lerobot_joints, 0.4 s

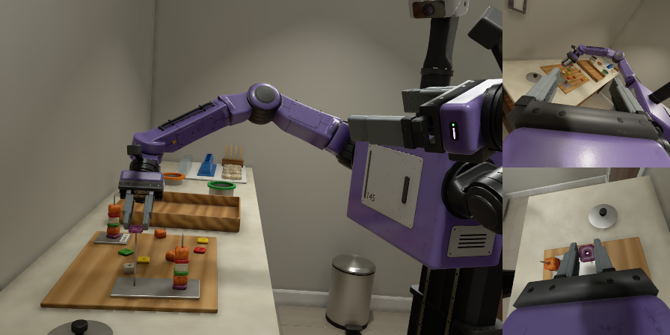R joints 117 24 31 65 31 -63 103, 656 -127 168, 14 74 -65, 98 -19 0, 30. L joints 152 104 64 104 131 91 -58, 401 359 459, 34 -94 -9, -88 -35 33, 94. Torso joints 761. Base. Camera 711 815 481, -30 -94 -19, -95 29 8
{"right_j1.pos": 117.5, "right_j2.pos": 23.8, "right_j3.pos": 30.5, "right_j4.pos": 65.2, "right_j5.pos": 31.1, "right_j6.pos": -62.8, "right_j7.pos": 102.9, "right_grip.pos": 32, "left_j1.pos": 151.9, "left_j2.pos": 104.2, "left_j3.pos": 64.0, "left_j4.pos": 104.3, "left_j5.pos": 130.6, "left_j6.pos": 90.8, "left_j7.pos": -57.6, "left_grip.pos": 100, "t1.pos": 761.1, "forward.pos": 0.0, "left.pos": 0.0, "turn_left.pos": 0.0}

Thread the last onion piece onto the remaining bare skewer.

{"right_j1.pos": 111.2, "right_j2.pos": 23.4, "right_j3.pos": 31.2, "right_j4.pos": 63.3, "right_j5.pos": 31.3, "right_j6.pos": -59.9, "right_j7.pos": 97.6, "right_grip.pos": 28, "left_j1.pos": 151.9, "left_j2.pos": 104.1, "left_j3.pos": 63.9, "left_j4.pos": 104.3, "left_j5.pos": 130.6, "left_j6.pos": 90.8, "left_j7.pos": -57.6, "left_grip.pos": 100, "t1.pos": 761.0, "forward.pos": 0.0, "left.pos": 0.0, "turn_left.pos": 0.0}
